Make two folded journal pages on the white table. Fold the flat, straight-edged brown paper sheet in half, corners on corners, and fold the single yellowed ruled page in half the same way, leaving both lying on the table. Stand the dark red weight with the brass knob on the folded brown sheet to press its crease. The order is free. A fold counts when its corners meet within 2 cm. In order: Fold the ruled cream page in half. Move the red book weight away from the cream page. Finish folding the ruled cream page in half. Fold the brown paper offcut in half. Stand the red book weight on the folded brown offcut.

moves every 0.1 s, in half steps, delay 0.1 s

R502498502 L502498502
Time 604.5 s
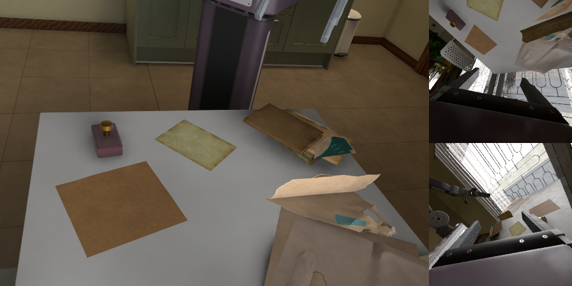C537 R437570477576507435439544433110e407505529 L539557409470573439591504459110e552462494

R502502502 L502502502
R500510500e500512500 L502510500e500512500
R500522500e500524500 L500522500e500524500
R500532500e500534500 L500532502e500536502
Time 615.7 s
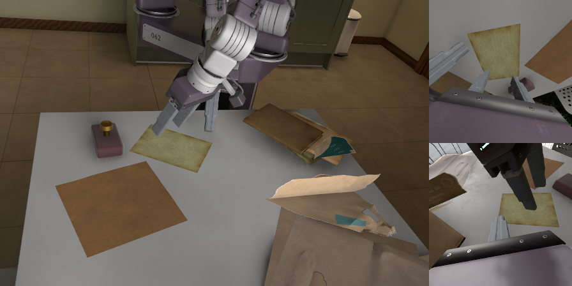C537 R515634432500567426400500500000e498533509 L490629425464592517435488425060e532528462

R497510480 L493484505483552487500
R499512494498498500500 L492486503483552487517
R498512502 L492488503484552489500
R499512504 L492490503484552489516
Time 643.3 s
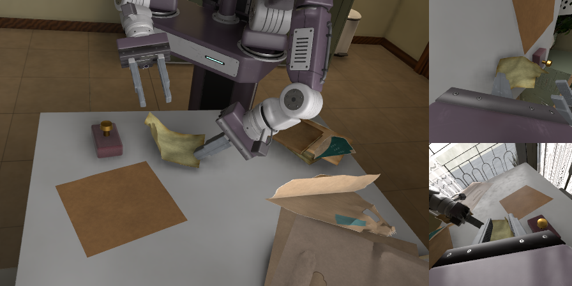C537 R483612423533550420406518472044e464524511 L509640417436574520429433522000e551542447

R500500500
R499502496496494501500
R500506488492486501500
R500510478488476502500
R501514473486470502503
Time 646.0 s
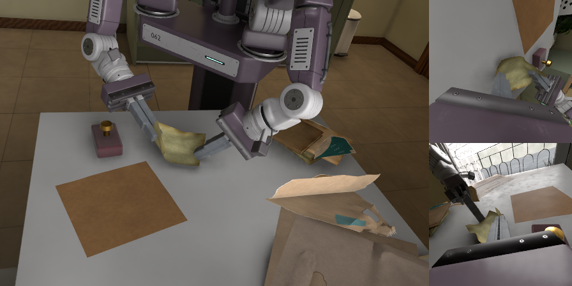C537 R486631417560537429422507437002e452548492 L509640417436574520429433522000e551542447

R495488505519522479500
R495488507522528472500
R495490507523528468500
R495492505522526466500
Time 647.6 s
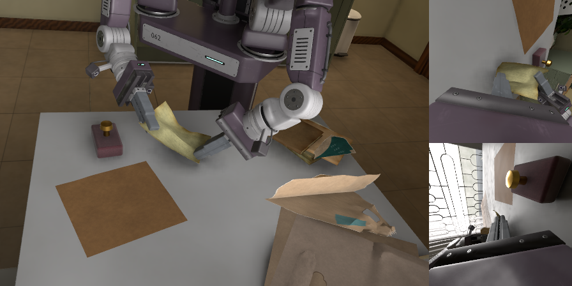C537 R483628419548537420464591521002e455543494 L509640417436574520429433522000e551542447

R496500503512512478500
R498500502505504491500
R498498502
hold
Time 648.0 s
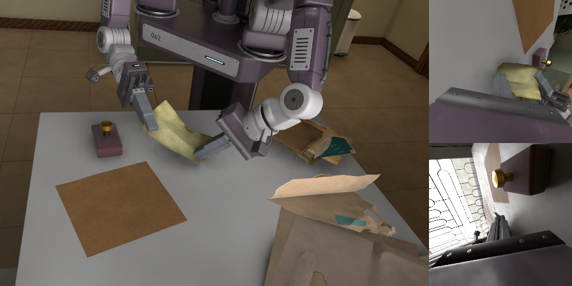C537 R483629419547537420479593531002e455544494 L509640417436574520429433522000e551542447

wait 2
R496502503510506488500
R494506503522512474500
R495508505527512469500
R495508505529512469500
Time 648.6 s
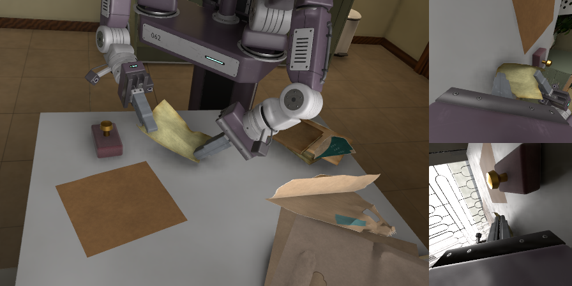C537 R483630419547539421489592539002e455543494 L509640417436574520429433522000e551542447

R495508505529514467500
R497506505527516469500
R497506507527516469500
R497506507527514471500
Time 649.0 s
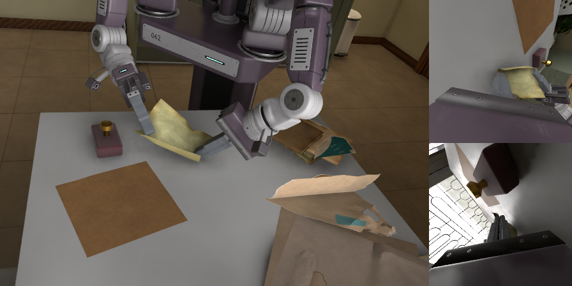C537 R482632420549544425514581556002e454543495 L509640417436574520429433522000e551542447

R497504505522512476500
R497502505515510481500
R499500504508504488500
hold
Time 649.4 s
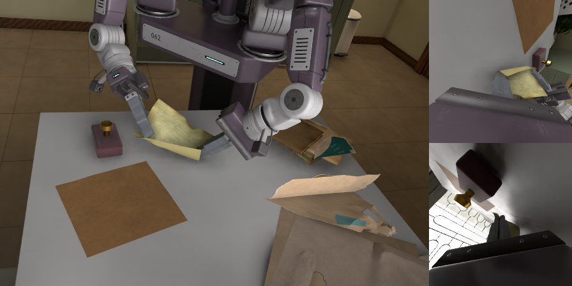C537 R482633420550547428532567566002e454543495 L509640417436574520429433522000e551542447

hold
R498496502
R498496502498500502500
R498494502492494510500
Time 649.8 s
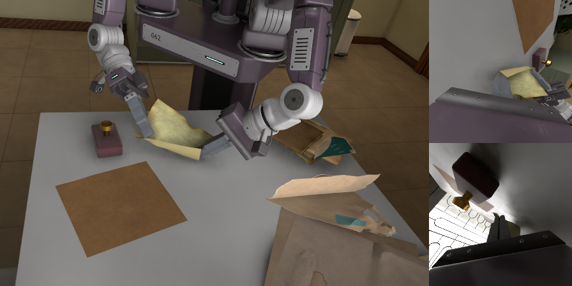C537 R482634420551548428534566567002e453543495 L509640417436574520429433522000e551542447

R500492500485488517500
R500492498476482526500
R500490498472478535500
R500490500468476538500
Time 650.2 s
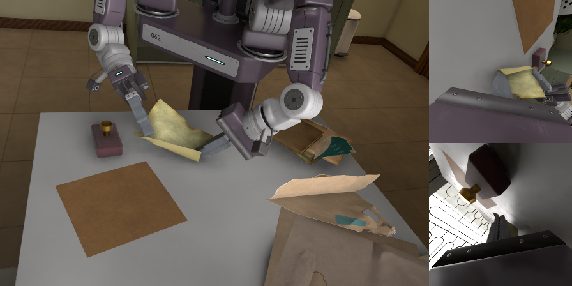C537 R482633420551546427517578561002e454543495 L509640417436574520429433522000e551542447

R500490500468476538500
R500492498468476540500
R502492498468476540500
R502492500470476540500
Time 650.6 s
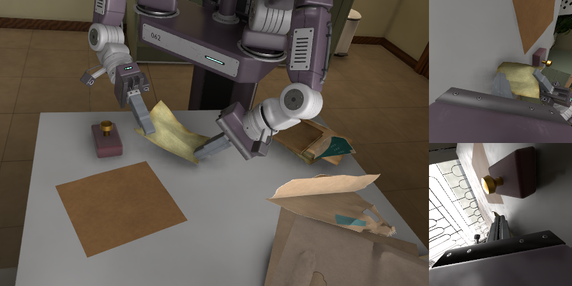C537 R482631419551544426483590541002e454543495 L509640417436574520429433522000e551542447

R502492500470476540500
R504492499471476542500
R504494499471476542500
R502496500471476542500
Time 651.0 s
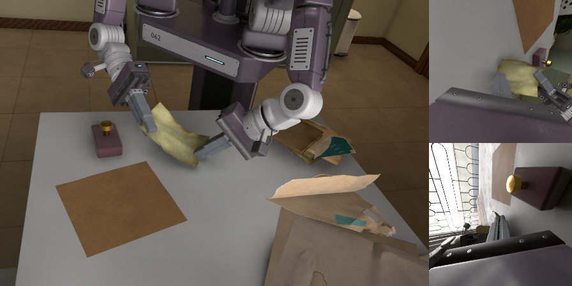C537 R483630419551542425451586515002e454543495 L509640417436574520429433522000e551542447

R502496500470476540500
R502498500470478540500
R502498502471478542500
R502500502471476542500
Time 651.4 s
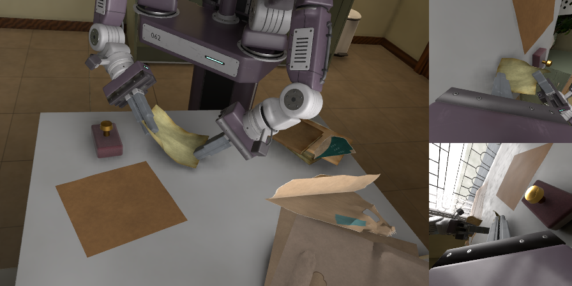C537 R483629418551541425428568488002e454543495 L509640417436574520429433522000e551542447

R502500502471476542500
R500502502470476540500
R502504502470476540500
R500506502471476542500
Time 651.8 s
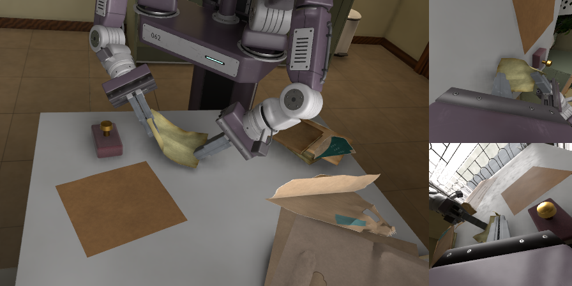C537 R484630419553540425416538462002e454544494 L509640417436574520429433522000e551542447

R500506502473478541500
R500506502477482532500
R498504502484486523500
R496502503492492514500
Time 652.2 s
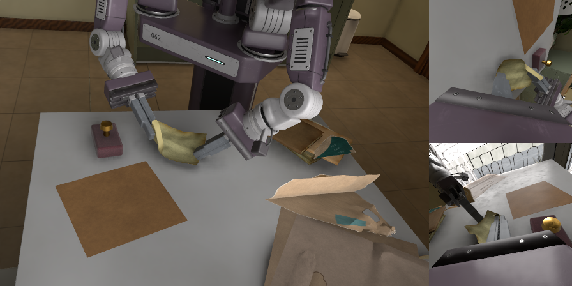C537 R485631418553540426417508445002e454545493 L509640417436574520429433522000e551542447

hold
hold
hold
R500496502502504500500
R504496499504506497528
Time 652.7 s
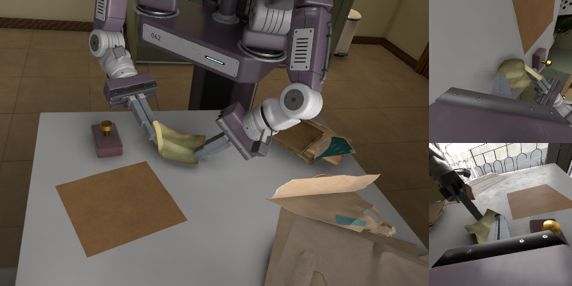C537 R485632418554540426418504443002e454546493 L509640417436574520429433522000e551542447

R502496500504504497500
hold
hold
hold
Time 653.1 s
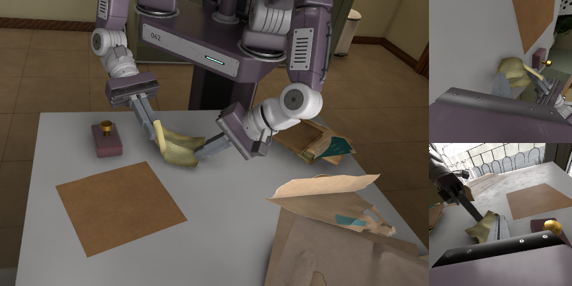C537 R485631418552541425417506445002e455545493 L509640417436574520429433522000e551542447

hold
hold
hold
R500498502500500500522
R502494502
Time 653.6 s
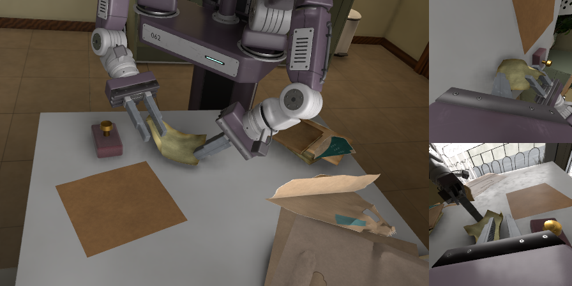C537 R485631418552541425417506445030e455545493 L509640417436574520429433522000e551542447

R504490499500500500504
R504490499
hold
R500496502
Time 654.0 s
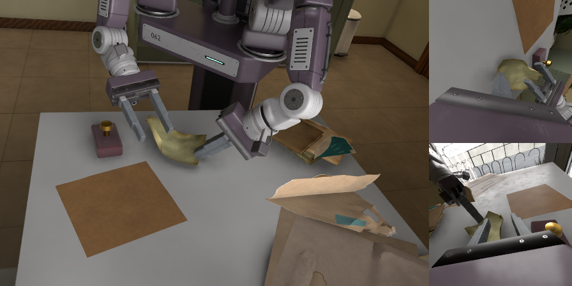C537 R486630418552541425417506445056e455544494 L509640417436574520429433522000e551542447

hold
hold
hold
R499480506
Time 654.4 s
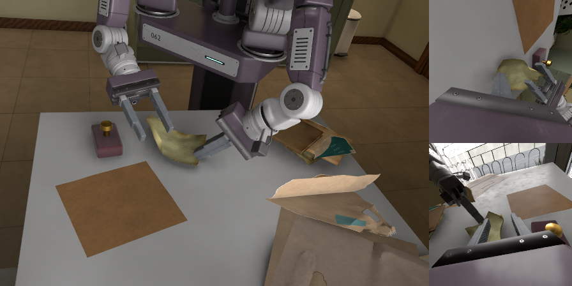C537 R486630418552541425417506445056e455543494 L509640417436574520429433522000e551542447

R500460512500502502493
R510444523503504506500
R527440528505504507474
R551458528507502507500
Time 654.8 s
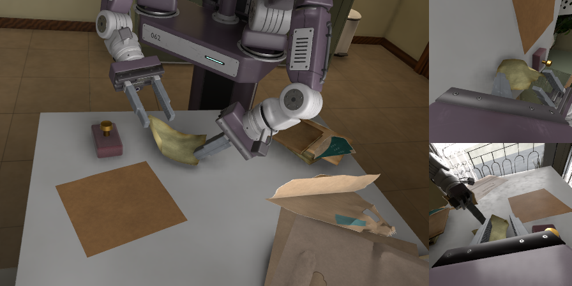C537 R487621421550544425416504446034e457536499 L509640417436574520429433522000e551542447

R573486526507500507483
R580512519508498509500
R577532511508500509487
R565552501508500509500
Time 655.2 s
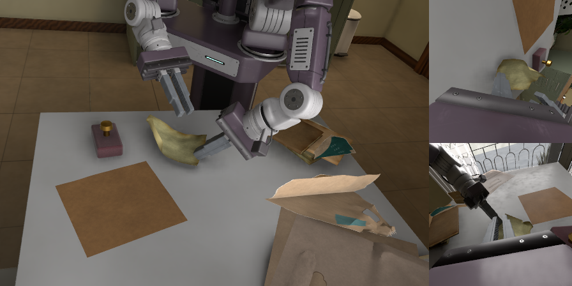C537 R502619426547550427415502447000e468529505 L509640417436574520429433522000e551542447

R554560497508500509500
R532550498
R513536504
R501528508
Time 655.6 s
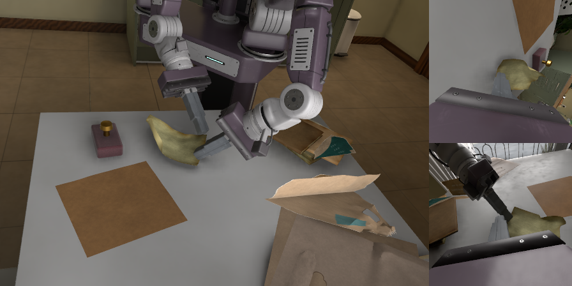C537 R512631425544556430415500447000e477534500 L509640417436574520429433522000e551542447

R501528508
R504528510
R504524510
R504520510
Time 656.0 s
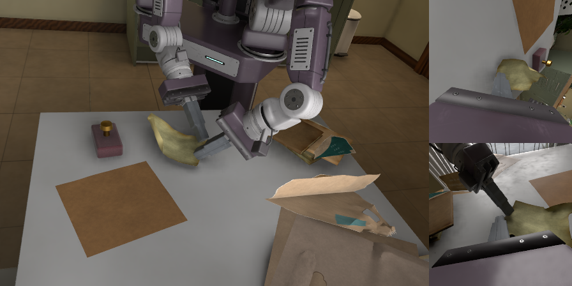C537 R512637427544556430415500447000e478539497 L509640417436574520429433522000e551542447

R503514506 L500500502
R501508504 L500484502
L496464503500500498510
L489444506499500492508
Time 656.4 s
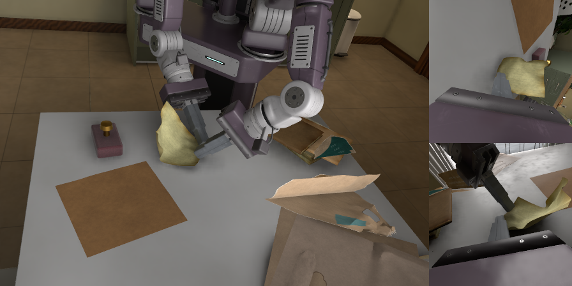C537 R513639427544555429415500447000e479541495 L509638417436575520429433522000e551541447

L481434509495500485511
L471432511492498477500
L466436512491496471519
L462440513491496469500
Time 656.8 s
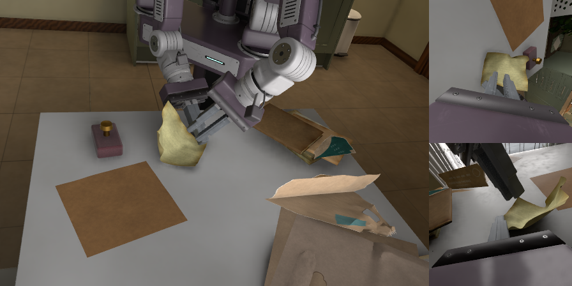C537 R513639427544555429415500447000e479541495 L504624419447583516420444524027e546530456

L460446513490498467512
L458462515492500467500
L458478517492500467512
L458490517491498469500
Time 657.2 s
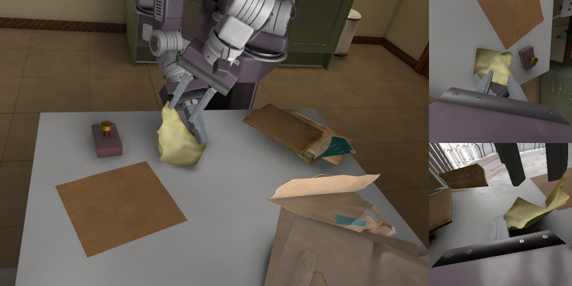C537 R513639427544555429415500447000e479541495 L496615422469595509409467526051e537522468

L458498517491498469512
L456502518490500467500
L458504517491500469507
L466504514492500475500
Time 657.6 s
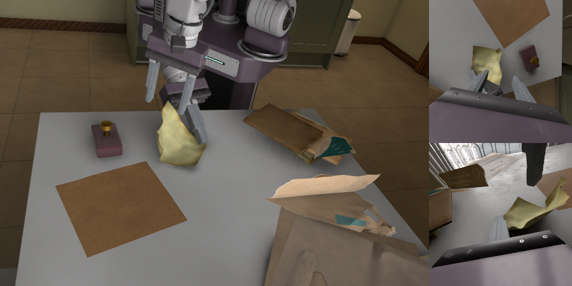C537 R513639427544555429415500447000e479541495 L487615425492600502404492527070e527523472

L475502510495500483500
L487500506498500490500
hold
hold
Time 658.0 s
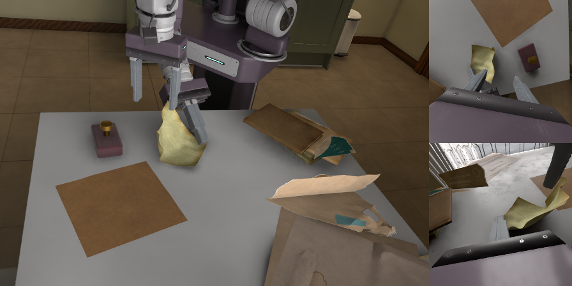C537 R513639427544555429415500447000e479541495 L482615427504600499404504527070e519526472

hold
hold
L505500495504496501493
L512504488511490502481
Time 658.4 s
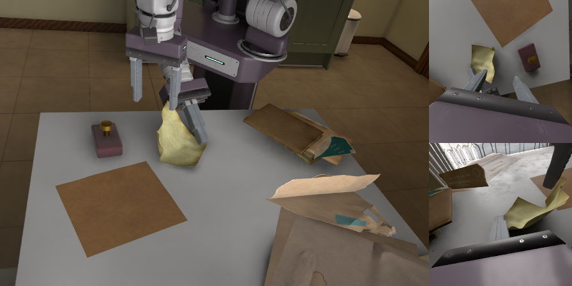C537 R513639428544555429415500447000e479541495 L483615427504600500404504527070e519526472

L519512480516486501500
L521518478520484501493
L515528483518486501500
L511536492512490500500
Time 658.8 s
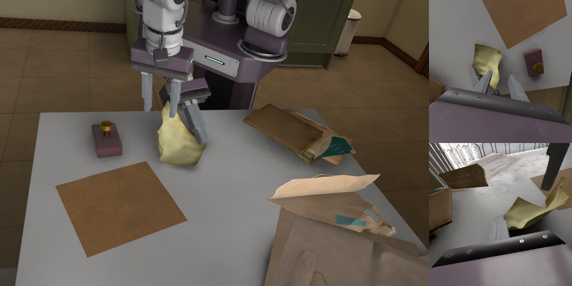C537 R513639427544555429415500447000e479541495 L486618422502599513401500517044e520531465

L506532501508494499500
L503524504504496499500
L501512504502498500500
L500502502500500500497
